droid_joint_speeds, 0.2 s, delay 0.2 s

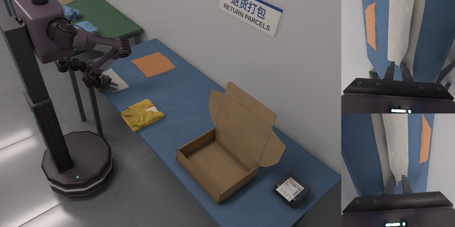R joints 67 8 -145 103 -31 -87 85, 352 -81 825, 80 0 -60, 60 1 80, 20. L joints 0 38 -83 102 65 -35 -58, 351 124 826, 80 0 -60, -60 0 -80, 19. Torso joints 849. Base. Camera -287 -1461 2042, 45 55 -70, 80 -61 4

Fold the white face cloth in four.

[-0.01, 0.03, 0.02, 0.05, -0.01, -0.05, -0.01, 0.82, -0.03, 0.00, -0.02, 0.03, 0.06, 0.02, -0.04, 0.82, 0.000, 0.000, 0.000, 0.00]
